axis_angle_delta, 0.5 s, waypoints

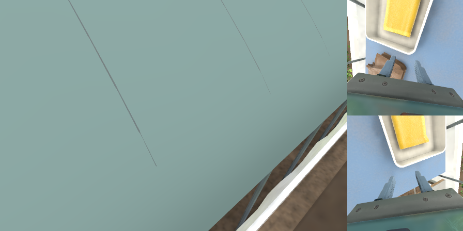R 567 -149 177, 41 7 -91, 91 -1 41, 54. L 563 198 180, 42 -5 -91, -91 -5 -42, 51. Base. Camera 1342 -172 1065, -58 48 -66, 62 78 2

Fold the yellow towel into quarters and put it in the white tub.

right position: -6.9 -2.2 1.0; rotation: -0.04 -1.00 -0.07 1.1; gripper: 8.9
left position: -6.6 1.4 1.0; rotation: 0.15 -0.99 0.01 1.3; gripper: 9.0
base: -0.1 0.0 0.0
